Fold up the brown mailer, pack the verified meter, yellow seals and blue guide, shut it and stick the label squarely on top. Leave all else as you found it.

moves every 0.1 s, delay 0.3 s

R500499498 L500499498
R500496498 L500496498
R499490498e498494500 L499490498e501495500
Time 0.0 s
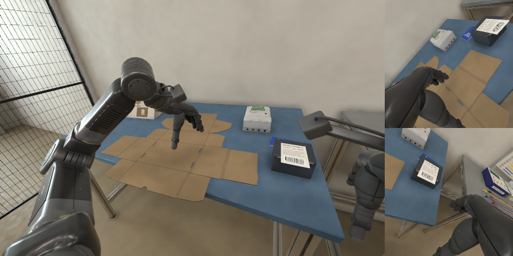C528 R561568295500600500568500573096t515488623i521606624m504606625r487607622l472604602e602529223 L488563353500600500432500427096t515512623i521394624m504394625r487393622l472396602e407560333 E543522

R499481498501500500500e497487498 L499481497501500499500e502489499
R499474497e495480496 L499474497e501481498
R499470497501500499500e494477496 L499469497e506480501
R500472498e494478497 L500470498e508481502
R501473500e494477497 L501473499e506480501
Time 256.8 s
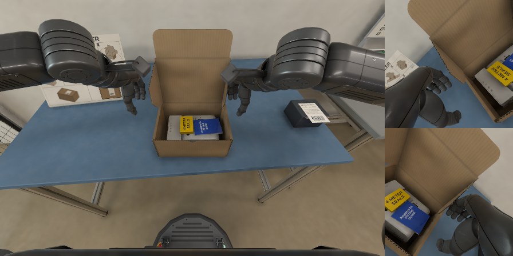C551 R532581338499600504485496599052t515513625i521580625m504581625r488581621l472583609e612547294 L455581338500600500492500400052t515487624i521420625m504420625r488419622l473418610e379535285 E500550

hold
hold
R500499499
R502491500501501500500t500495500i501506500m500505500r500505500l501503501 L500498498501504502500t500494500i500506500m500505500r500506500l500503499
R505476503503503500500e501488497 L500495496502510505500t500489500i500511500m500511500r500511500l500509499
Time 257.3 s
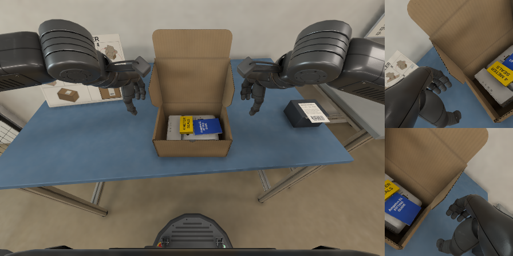C551 R539581338500600500491500600052t515513625i520580625m504581625r488581621l472583609e616547289 L455581338500600500492500400052t515487624i521420625m504420625r488419622l473418610e378535285 E500550

R507463505505504500500r500505500 L500493494503516507500t500497500i500501500m501500500r500505500l500505500
R507457505506504500500i500501500m500502500l500503500 L500493493503518508500t500491499i500504500m500502500r500504500l500505500
R506457505506503500500t500499500 L500494493504518509500t500498500i500503500m500503500r500504500l500504500
R505458507506503500500 L500494494504518509500t500497500i500504500m500504500
R502459510504503500500 L501494494504518508500t500498500i500504500m500505500l500503500
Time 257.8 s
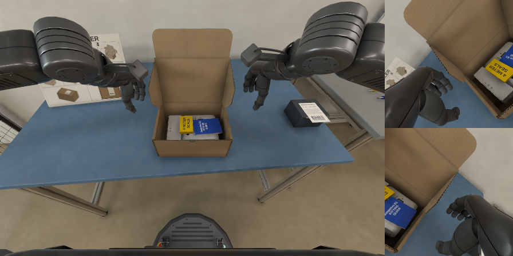C551 R541573340500600504494496600061t515509625i521586625m504585625r487586621l473586610e616543288 L455579337495600502480501402037t515479624i521427625m504427625r488428622l473424609e378534284 E500550

R496460514503503500500 L501494494505518508500t500496499i500502500m500501500
R489463519501502500500e480479515 L502494494506518508500t501488497i500506499m500502499
R483467522500501500500e476478517 L503495495506518507500t499500500i500500501m500500501
R480470524499500500500 L504495495507518506500t500495499i500503499m500502499
R479473524498500500500 L505496494507518506500t499506502i500499501m500501501
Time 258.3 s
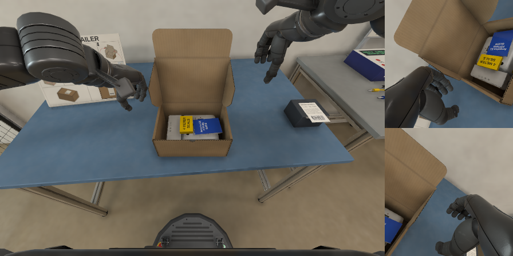C551 R542553345500599512499488599063t515508625i521586625m504586625r487586621l473589609e613536290 L454577335482598512451502413030t515475624i521431625m504430625r488432622l473429609e376534282 E500550

R478472524498500500500 L506496494508518506500
R477473525498500500500 L507496495509518506500
R475477526498500500500 L507496495509517505500
R473483527 L507496495510517505500
R471490527499500500500 L507497495509517505500e495503493
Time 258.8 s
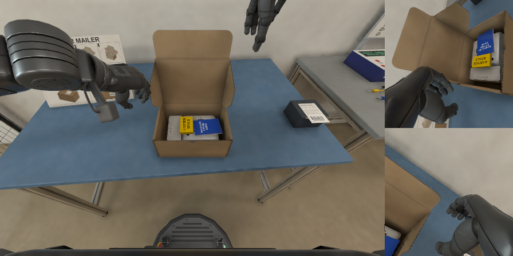C551 R533539356500600509500491600063t515508625i521586625m504586625r487586621l473589609e599527299 L456575334478593530427504432026t515473624i521432626m504431625r488432622l473429609e374535280 E500550

R469496527 L507497495509518505500e495503492
R468500527 L507497495509518505500e496502492
R468502527500500500500 L507496495510518505500
R469503527 L507497495510517505500
R469503527 L507498496509517505500
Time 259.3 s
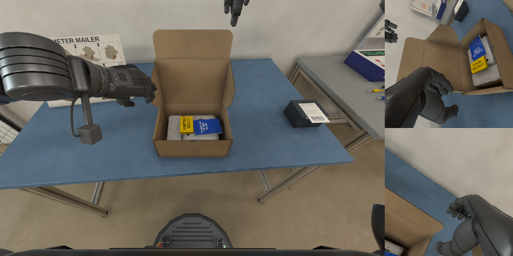C551 R520532369500600505499495600063t515508625i521586625m504586625r487586621l473589609e581521307 L460573332481585550410506457028t515475625i521432626m504431626r488432622l473429609e372537277 E500550

R470504527500500500500 L508501501509516505500
R472506525 L507506509507514504500
R478511520 L506512516505510503500
R486516512500501501500 L505515521
R495520505e498508504 L504517523
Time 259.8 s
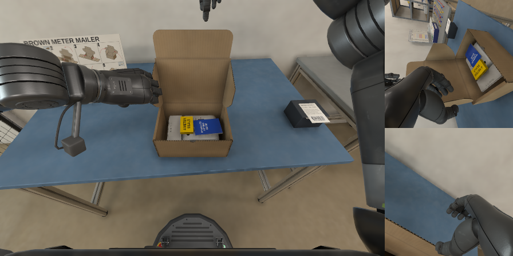C551 R504534383500600504499496600063t515508625i521586625m504586625r487586621l473589609e560520312 L464572332491574567401502485028t515475625i521432626m504431626r488432622l473429609e370539274 E500550

R500521501e508509503 L504517524
R502517499 L503513518
L502506509
hold
hold
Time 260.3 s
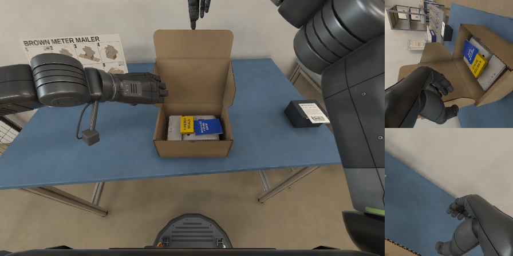C551 R497542389500600503500497600063t515508625i521586625m504586625r487586621l473589609e552523313 L466580342495571570400500494028t515475625i521432626m504431626r488432622l473429609e373542278 E500550

hold
L501499499
hold
R503500499 L502499499
R503500499 L503499499
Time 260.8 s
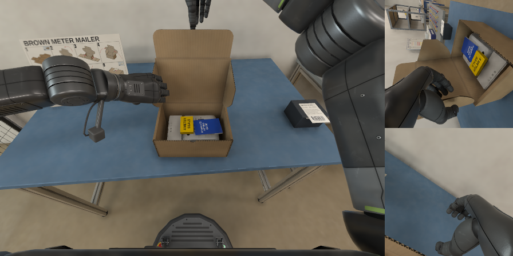C551 R497544389500600503500497600063t515508625i521586625m504586625r487586621l473589609e553525314 L466581345496571570400500494028t515475625i521432626m504431626r488432622l473429609e373543280 E500550

R503499499
L502498499
hold
hold
Lt500497500i500504500m500503500r500503500l500502500
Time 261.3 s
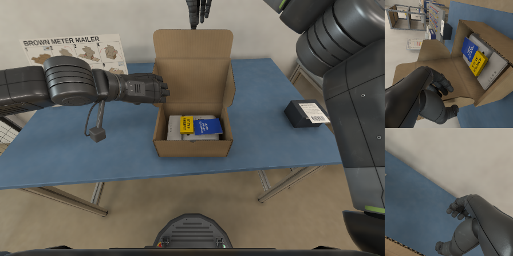C551 R498545389500600503500497600063t515508625i521586625m504586625r487586621l473589609e554525314 L466582345495571570400500494028t515475625i521432626m504431626r488432622l473429609e373543280 E500550

Lt500494500i500507500m500506500r500506500l500505500
hold
Lt500495500i500507500m500506500r500506500l500505500
Lt500495500i500507500m500506500r500506500l500505500
Lt500495500i500507500m500506500r500506500l500505500
Lt500495500i500508500m500506500r500506500l500505500
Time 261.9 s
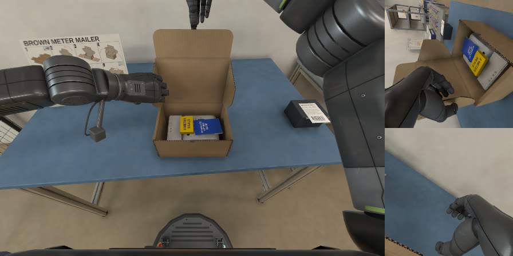C551 R498544389500600503500497600063t515508625i521586625m504586625r487586621l473589609e554525314 L466581345495571570400500494018t515470625i521438626m504436626r488436622l473433609e373543280 E500550

Lt500495499i500506499m500506499r500506500l500505500
Lt500495500m500506500r500506500l500505500
Lt500499499m500501499r500505499l500506500
Lt501491497i500505498m500501499r500502499l500509500
Lt502483494i499509497m500502498r501504498
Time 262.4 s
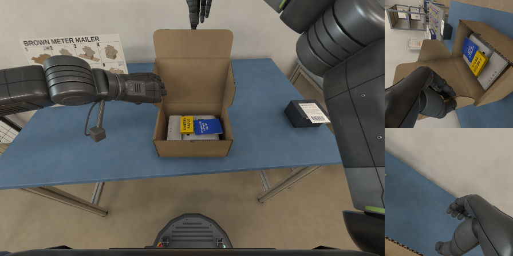C551 R498544389500600503500497600063t515508625i521586625m504586625r487586621l473589609e554525314 L466581345495571570400500494003t515464625i521448626m504445626r487445622l473440609e373543280 E500550

R501499498 Lt503477491i499511496m501504498
R501498488 L501499499l501502499
R501498477 Li499511495m500504498l501503499
R502499470
R502502469
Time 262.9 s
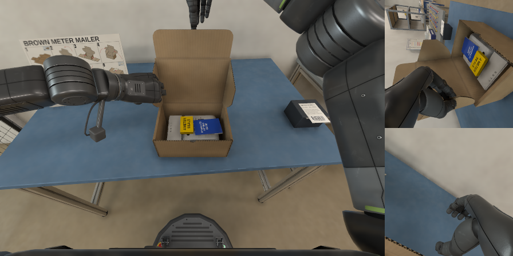C551 R498544389500600503500497600063t515508625i521586625m504586625r487586621l473589609e554525314 L466581345495571570400500494000t515463624i521450625m504448624r488447622l472448610e373543280 E500550

R501508470 Lt502478491i498510496
R501514472498499500500t499497500
R501519476495499500500t499495500e513505500
R500524479493500500500t499492500
R500528485490500500500t499491500
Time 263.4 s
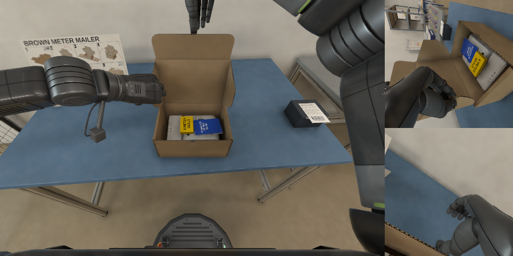C551 R498545377500600504500496600059t516512625i521586625m504586625r487586621l473589609e563525313 L466582344495571570400499494000t516463624i521450625m504448624r488448622l473449610e373543280 E500550

R500531489488500500500t499490499
R501532495487500500500t499490499
R501531498487499499500t499490499
R500522499491499500500t499492500
R500511499
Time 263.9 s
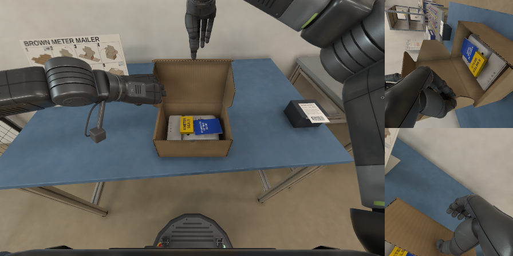C551 R498556369499600492500508600059t515512624i521586625m504586625r487586621l473589609e566529314 L466582345495571570400499494000t516463624i520450625m504448624r488448622l473449610e373543281 E500550

R501503499499500500500t500499500
Rt501501500
R501501499t501502501
R501502498498500500500t501503501 Lt501487496i500506498m500502500r500502499l500502499
R501505497493500500500t501504501 L501497498t500499500i500501500m500501500r500501500l500501500
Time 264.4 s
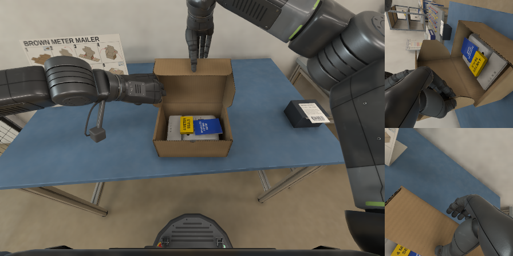C551 R498564367500598479500521598069t514502624i521586625m504586625r487586621l473589609e564534316 L466582345495571570400499494000t515463624i520450625m504448624r488448622l472449610e373543280 E500550

R501507497487500500500t501504500 L501492492500500499500t500501500i500499500m500499500r500499500l500499500
R500509497485500500500t500503500 L502484481500502499500t500501499i500497500m500498499r500498500l500498500
R500507493t500504500 L502478470499503499500t500501499i500493501m500497499r500497500
R501504485504500500500t501505500 L500477464498503500500t500501499i500494501m500496500r500496500l500496500e492489482
R502503478515500500500t502506500e529499496 L494481467494500499500t500507500i500486501m500492501r500492500l499489500
